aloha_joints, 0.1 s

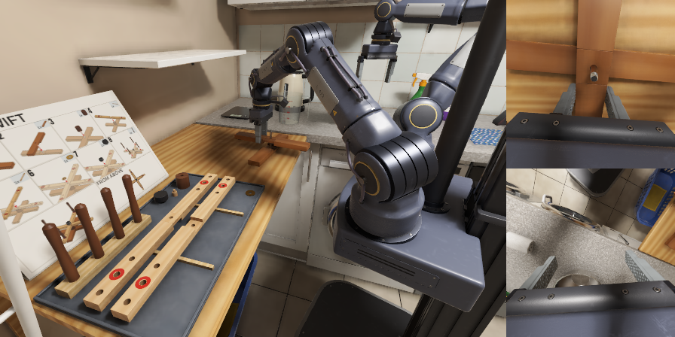R joints -17 -24 -22 107 -29 94 40, 240 -378 256, 0 0 -100, 72 70 0, 110. L joints -36 64 -10 58 -9 69 44, 549 -80 49, 0 0 -100, -16 99 0, 44. Torso joints 530. Base. Camera 30 700 401, 52 -72 -46, -81 -58 -1
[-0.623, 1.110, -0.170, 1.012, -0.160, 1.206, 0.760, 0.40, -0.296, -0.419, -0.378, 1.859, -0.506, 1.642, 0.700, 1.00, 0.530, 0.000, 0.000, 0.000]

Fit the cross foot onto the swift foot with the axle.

[-0.617, 1.122, -0.170, 1.025, -0.160, 1.180, 0.759, 0.31, -0.296, -0.419, -0.378, 1.859, -0.506, 1.642, 0.700, 1.00, 0.530, 0.000, 0.000, 0.000]
